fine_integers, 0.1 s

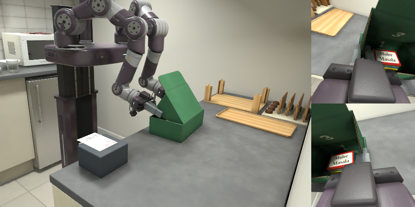R 473 -95 102, 95 0 -31, 0 -100 0, 2. L 471 116 104, 95 2 -31, 2 -100 1, 17. Base. Camera 921 -887 443, -49 82 -31, 85 53 5
47343,-9505,10209,-25376,14,-18444,205,47120,11640,10397,-25403,-320,-18401,1704,0,0,0

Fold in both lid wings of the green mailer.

47359,-9445,10223,-25288,45,-18489,34,44896,11864,10204,-25412,-314,-18393,1704,-6,-5,-3
